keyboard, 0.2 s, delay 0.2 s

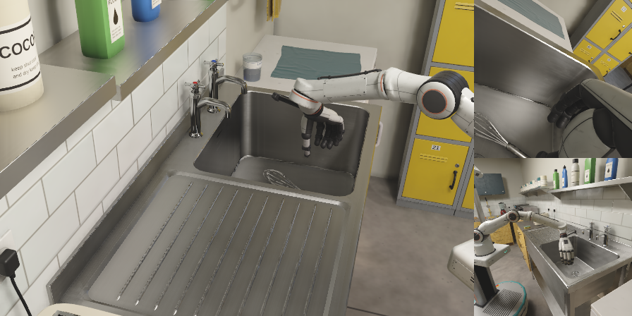R 278 983 1609, -1 100 1, 60 0 80, 57, tips 21 27 177, 30 106 178, 6 106 178, -18 107 172, -39 110 155. Camera 1831, 1 54 84, 100 -2 0

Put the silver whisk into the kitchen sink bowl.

> a1 r44 s6 x1
